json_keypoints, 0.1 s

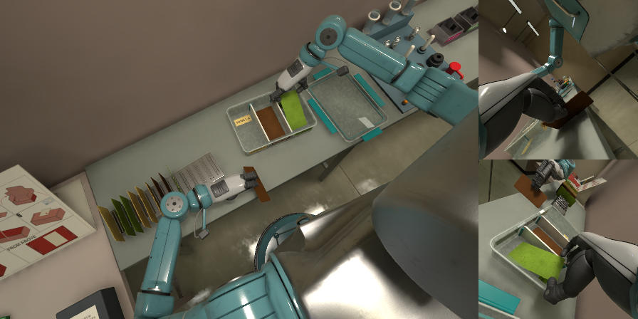R 508 -86 57, 0 -5 -100, 1 100 -5, 33, tips 15 14 109, 16 79 108, 6 44 65. L 304 131 48, 4 -64 -77, -3 77 -64, 0, tips 14 -38 124, 21 -53 125, 4 -53 126. Base. Camera 134 204 786, 32 -9 -94, -40 -91 -5
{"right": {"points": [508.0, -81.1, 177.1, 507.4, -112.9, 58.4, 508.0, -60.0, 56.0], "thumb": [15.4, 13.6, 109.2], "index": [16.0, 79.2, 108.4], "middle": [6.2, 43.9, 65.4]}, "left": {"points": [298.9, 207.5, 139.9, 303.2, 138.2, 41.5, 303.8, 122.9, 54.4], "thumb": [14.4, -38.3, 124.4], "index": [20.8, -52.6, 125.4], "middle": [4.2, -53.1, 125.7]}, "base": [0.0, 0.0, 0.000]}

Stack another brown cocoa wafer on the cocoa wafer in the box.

{"right": {"points": [505.6, -80.5, 171.1, 505.3, -104.9, 52.1, 505.8, -67.1, 50.3], "thumb": [15.7, 17.1, 108.2], "index": [16.7, 74.7, 107.5]}, "left": {"points": [298.8, 207.6, 139.9, 303.2, 138.3, 41.5, 303.7, 122.9, 54.4], "thumb": [13.9, -42.4, 123.4], "index": [20.4, -50.1, 124.5], "middle": [3.7, -50.9, 124.4]}, "base": [-0.2, -0.1, 0.000]}
